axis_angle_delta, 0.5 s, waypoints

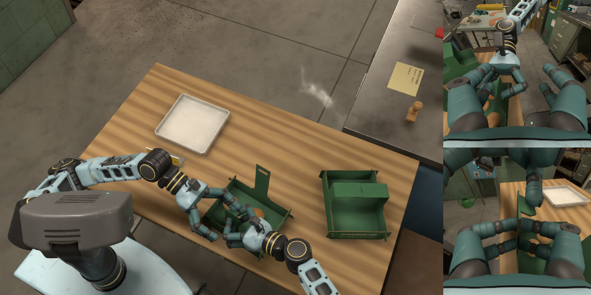R 340 -96 147, 14 94 -31, 99 -14 0, 0, tips 19 -5 107, 19 7 107, -19 6 107, -19 -6 107. L 305 -104 225, -13 -93 -34, -99 14 0, 80, tips 18 48 131, 19 -48 131, -19 -49 131, -19 48 131. Base. Camera -11 -300 1159, 46 27 -85, 47 -88 -3

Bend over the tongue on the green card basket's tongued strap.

right position: 0.0 0.0 0.0; rotation: -0.58 -0.77 -0.27 0.1; thumb: 0.0 0.2 -0.2; index: 0.0 -0.5 -0.3; middle: 0.0 -0.4 -0.3; ring: 0.0 0.4 -0.3
left position: 0.1 0.0 -1.0; rotation: 0.89 0.07 0.44 0.1; gripper: 8.0; thumb: 0.0 0.0 0.0; index: 0.0 0.0 0.0; middle: 0.0 -0.1 0.0; ring: 0.0 0.0 0.0
base: 0.0 0.0 0.0
